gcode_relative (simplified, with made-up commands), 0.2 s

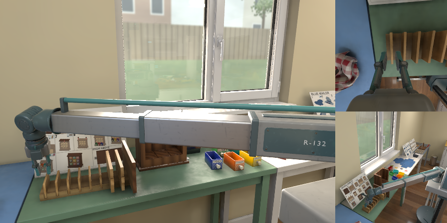R 656 838 907, 31 0 -95, 1 -100 0, 22. Base. Camera -250 652 1318, 92 -31 -23, -32 -95 0

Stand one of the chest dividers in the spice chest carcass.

G91 G1 X0.0 Y0.1 Z-7.1
